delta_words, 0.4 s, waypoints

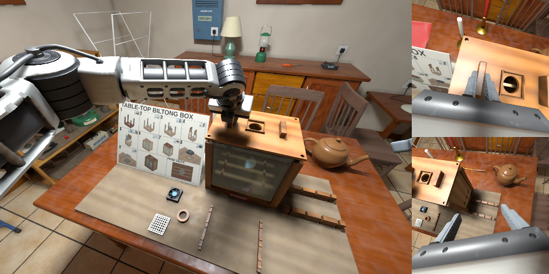R 414 203 216, -7 82 57, 99 0 12, 90. L 85 289 432, 19 81 55, 95 0 -32, 15. Base. Camera 608, 0 65 76, 100 0 0

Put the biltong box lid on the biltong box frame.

R up 1 ccw 1 L down 14 tipaway 0 close 15 B500500500
